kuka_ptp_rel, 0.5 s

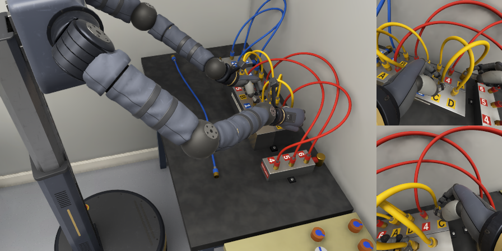R joints 43 34 -64 62 14 -20 111, 709 -227 998, 41 59 -69, 82 -58 0, 1, tips 15 36 124, 16 57 126, 6 46 63, -10 43 56, -22 42 51. L joints 53 -1 -88 53 4 -39 133, 651 -130 997, 26 -64 -73, -91 -42 4, 1, tips 15 -35 124, 17 -57 126, 7 -44 66, -10 -42 59, -21 -41 53. Torso joints 940. Base. Camera 9 -914 1888, 28 63 -72, 91 -41 0

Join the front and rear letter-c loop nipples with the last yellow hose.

R: PTP_REL {A1 -0.27, A2 -0.99, A3 0.18, A4 -2.04, A5 -0.31, A6 1.25, A7 -0.22}
R: GRIP(0.0)
L: PTP_REL {A1 -0.46, A2 -0.98, A3 0.08, A4 -2.47, A5 -0.15, A6 1.53, A7 -0.11}
L: GRIP(0.0)
L: SET_thumb({thumb_x 0.1, thumb_y -4.1, thumb_z -0.3})
L: SET_index({index_x 0.1, index_y 3.6, index_z -1.1})
L: SET_middle({middle_x 0.0, middle_y 0.0, middle_z -2.1})
L: SET_little({little_x -0.4, little_y -1.0, little_z -1.1})
